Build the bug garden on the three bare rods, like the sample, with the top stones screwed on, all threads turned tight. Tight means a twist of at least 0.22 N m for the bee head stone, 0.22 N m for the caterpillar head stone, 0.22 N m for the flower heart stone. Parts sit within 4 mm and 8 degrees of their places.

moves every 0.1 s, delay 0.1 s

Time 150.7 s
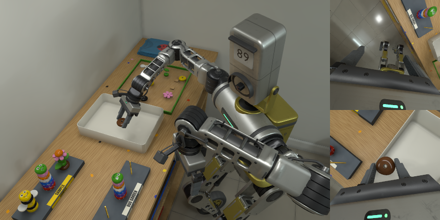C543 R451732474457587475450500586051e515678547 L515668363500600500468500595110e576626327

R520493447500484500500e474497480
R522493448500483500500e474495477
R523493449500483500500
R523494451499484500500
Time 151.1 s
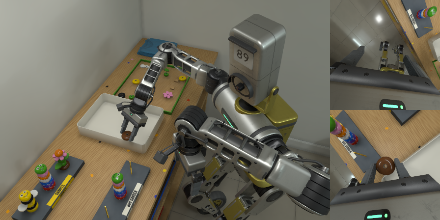C543 R460729451464587465430500571051e503676538 L515668363500600500468500595110e576626327

R520499460499487500500
R514503471500490500500
R507505485
R502506496
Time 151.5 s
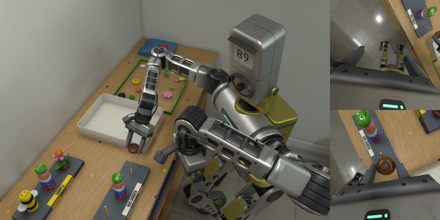C543 R468729433472587459417500556051e494676527 L515668363500600500468500595110e576626327

R500505501
hold
R500500500
R500500500500499500500
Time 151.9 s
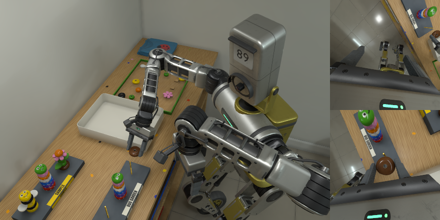C543 R469730432472587458416500555051e493677526 L515668363500600500468500595110e576626327

hold
hold
R497500495
R494500490
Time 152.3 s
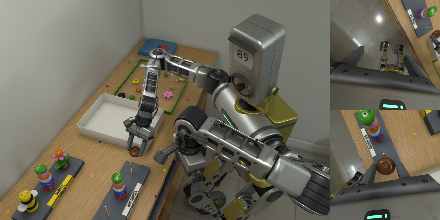C543 R469730432473587458416500554051e493677526 L515668363500600500468500595110e576626327

R491502485
R490503484e491499485
R492503487e492499486
R495504491e496499491
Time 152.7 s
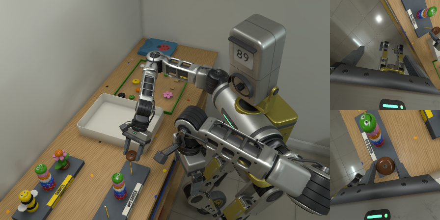C543 R465731426473587458416500554051e490677520 L515668363500600500468500595110e576626327

R497504495
R498503498
R499503500
R500505500
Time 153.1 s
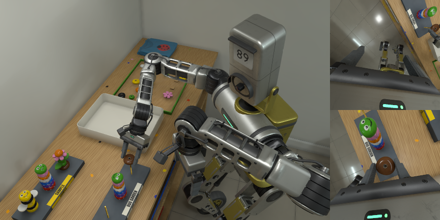C543 R463733423473587458416500554051e488677517 L515668363500600500468500595110e576626327

R500505500
R501506500
R501511500
R500517500
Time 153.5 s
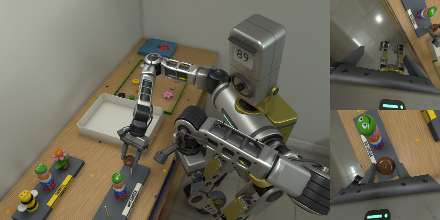C543 R463735423473587458416500554051e488678517 L515668363500600500468500595110e576626327

R500524500
R500530500
R500531500
R500529500
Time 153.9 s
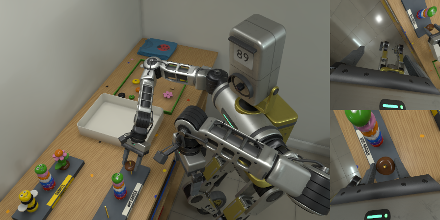C543 R463746423473587458416500554051e488683516 L515668363500600500468500595110e576626327

R500522500
R500516501
R500509500
R500504500e499499498
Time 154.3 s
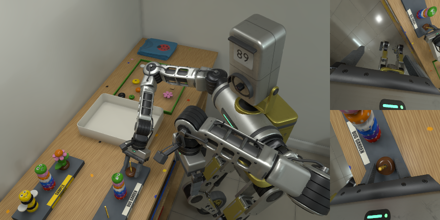C543 R463756423473587458416500554051e488689515 L515668363500600500468500595110e576626327

hold
hold
hold
R500500500500500500510
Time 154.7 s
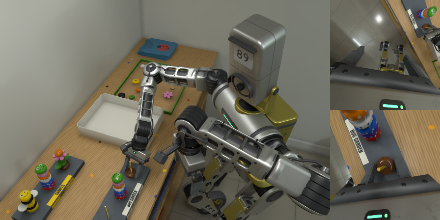C543 R463757423473587458416500554051e488689515 L515668363500600500468500595110e576626327

R500500500500500500509
hold
hold
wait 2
R500492500
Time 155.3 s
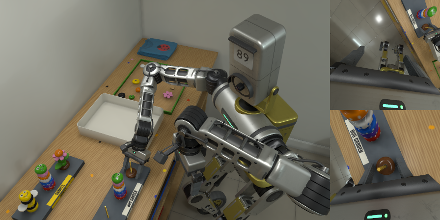C543 R463757423473587458416500554060e488689515 L515668363500600500468500595110e576626327

R500483500
R500469500
R500458501
R498451504500501500500e502475508
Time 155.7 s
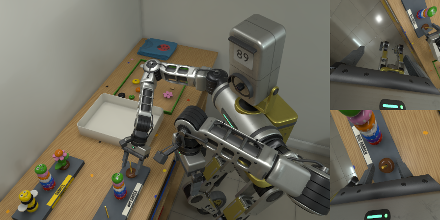C543 R463747423473587458416500554060e488685516 L515668363500600500468500595110e576626327

R495452509500503500492
R488469525500508500500
R481488541500512500492
R478499550500514500500
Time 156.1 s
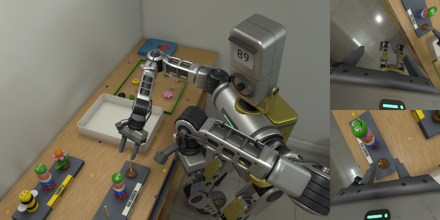C543 R460731431469587461421500561045e491677522 L515668363500600500468500595110e576626327

R479504551500514500496
R481506552500514500500
R482506552500514500500
R484506553500514500500e525499524
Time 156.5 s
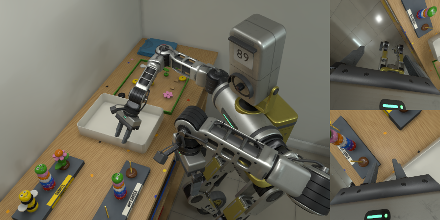C543 R451732454461586468436500577041e501678536 L515668363500600500468500595110e576626327

R486506554500513500500
R489506554500513500500
R491506554501513500500
R492505554501513500500
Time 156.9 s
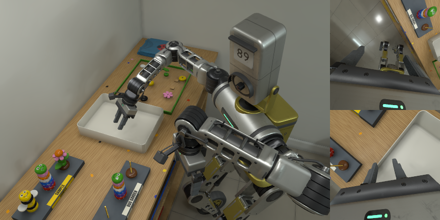C543 R445735478456586476453500588041e513678546 L515668363500600500468500595110e576626327

R494505555500513500500
R496505555500513500500
R498505555500513500500
R500505555500513500500e525501510
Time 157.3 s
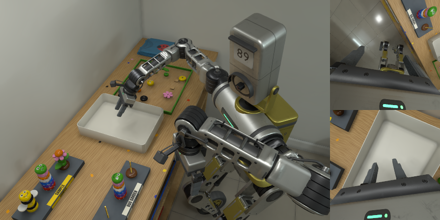C543 R443737502452587485471500596041e525678552 L515668363500600500468500595110e576626327

R502505555500512500500e524502508
R504505554500512500500e523501507
R506505554501512500500e522501506 Le500499500
R508505555501512500500
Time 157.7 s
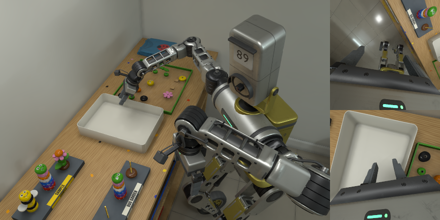C543 R444739526450587494489500599041e536678556 L515668363500600500468500595110e576627327

R509505554500512500500
R511505554500512500500
R513505553500512500500
R515505553500512500500e517501502
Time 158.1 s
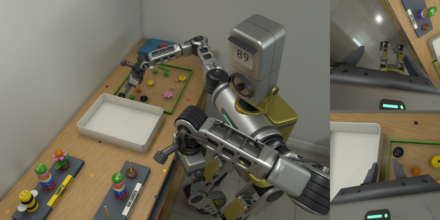C543 R448741550450587503507500600041e544678558 L515668363500600500468500595110e576626327

R517505553501512500500e516502502
R518504552501512500500e515501502
R520504551500512500500e513501501
R522505550500512500500e512501500 Le500500500
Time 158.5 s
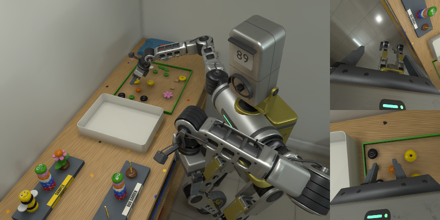C543 R456743573451586513525500597041e552678559 L515668363500600500468500595110e576627327

R524506549500512500500e510501499
R527505547500512500500e510501500
R529506547500512500500e512502499
R530506546500512500500e508503500
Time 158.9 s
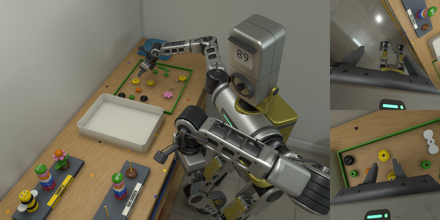C543 R467746595455587521543500590041e557679559 L515668363500600500468500595110e576626327

R530506546501512500500e505504500
R530505546501511500500e503506500
R528506543500511500500
R521512532500508500500
